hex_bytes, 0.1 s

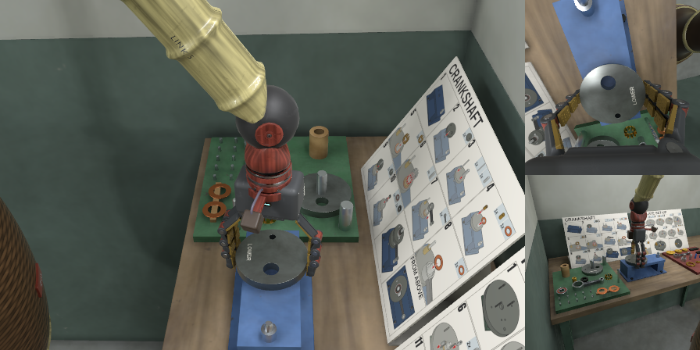R -12 671 582, -1 100 -1, -97 -1 26, 115. Camera 743, -3 64 77, 100 4 0

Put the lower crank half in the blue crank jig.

80280B81580080080000A
